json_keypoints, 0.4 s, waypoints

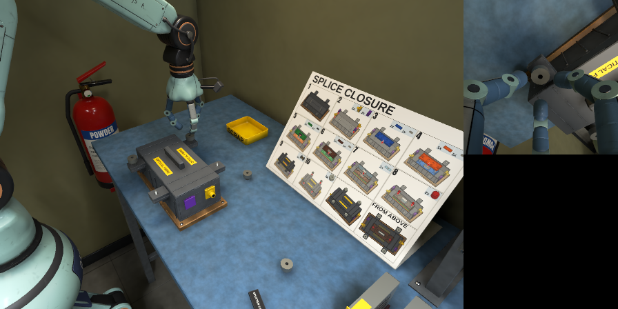R 439 65 144, -1 0 -100, -94 -35 0, 34, tips 0 -26 147, 21 13 146, -22 12 147. Base. Camera 121 -600 581, 46 66 -60, 81 -59 -2
{"arm": {"points": [439.7, 64.2, 263.6, 464.5, 74.1, 143.5, 413.6, 55.1, 143.7], "thumb": [0.0, -25.7, 147.1], "index": [21.5, 12.7, 146.5], "middle": [-21.6, 12.4, 146.8]}, "base": [0.0, 0.0, 0.000]}

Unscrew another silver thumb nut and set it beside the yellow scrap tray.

{"arm": {"points": [440.0, 64.3, 234.8, 465.0, 74.3, 114.7, 413.7, 55.1, 114.9], "thumb": [0.0, -25.5, 147.1], "index": [21.5, 12.8, 146.4], "middle": [-21.7, 12.5, 146.8]}, "base": [-0.1, -0.1, 0.000]}
